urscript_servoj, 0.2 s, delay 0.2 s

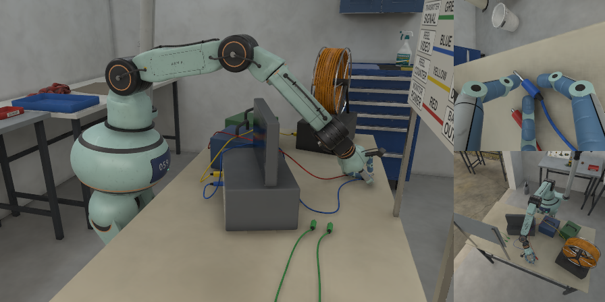R joints 3 66 62 73 36 71, 746 96 18, 49 53 -69, -46 -52 -72, 27, tips 0 -22 146, 19 9 146, -19 9 145. Torso joints 297. Base. Camera 601 -1062 493, -25 91 -34, 96 27 0
servoj([0.0578, 1.1474, 1.0795, 1.2674, 0.6354, 1.2329])
rq_move(207)
set_thumb([0.000, -0.022, 0.146])
set_index([0.019, 0.009, 0.146])
set_middle([-0.019, 0.009, 0.145])
set_torso([0.297])
set_base([0.000, 0.000, 0.0000])

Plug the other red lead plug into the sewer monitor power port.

servoj([0.0608, 1.1046, 1.1183, 1.2695, 0.6470, 1.2248])
rq_move(194)
set_thumb([0.000, -0.024, 0.147])
set_index([0.021, 0.013, 0.147])
set_middle([-0.022, 0.014, 0.147])
